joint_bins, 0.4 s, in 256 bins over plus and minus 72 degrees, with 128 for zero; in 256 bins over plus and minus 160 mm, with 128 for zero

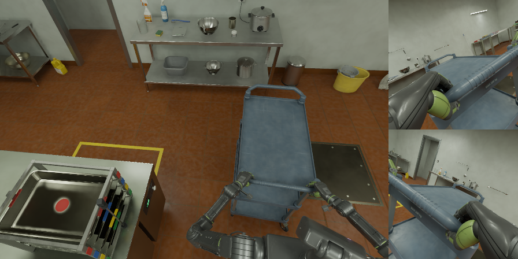R joints 20 57 -41 110 43 -20 31, 497 -186 102, 31 44 -84, 85 27 45, 2, tips 18 33 122, 21 52 124, 3 48 122, -12 52 120, -27 62 110. L joints 13 42 -27 111 45 -33 18, 501 147 103, 31 -44 -84, -85 27 -45, 5, tips 15 -34 123, 21 -56 125, 5 -52 124, -13 -57 122, -27 -66 109. Torso joints 455. Base. Camera -166 325 1406, 61 15 -78, 17 -98 -5

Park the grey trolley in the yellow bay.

128 128 128 128 128 128 128 0 128 128 128 128 128 128 128 128 128 128 128 128 128 128 128 128 128 128 128 128 128 128 0 128 128 128 128 128 128 128 128 128 128 128 128 128 128 128 128 153 124 132
